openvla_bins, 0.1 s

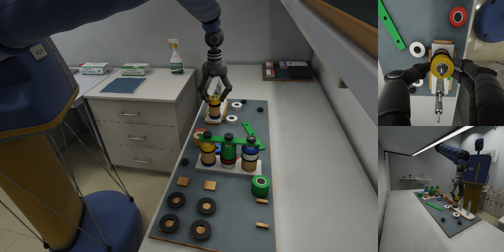R 120 -131 1014, 7 83 56, -96 -9 26, 42, tips 0 -32 176, 15 33 178, -15 32 178. Camera 600, -8 -82 -56

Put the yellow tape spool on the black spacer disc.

128 129 129 128 128 128 45 128 128 128 128 128 128 128 128 128
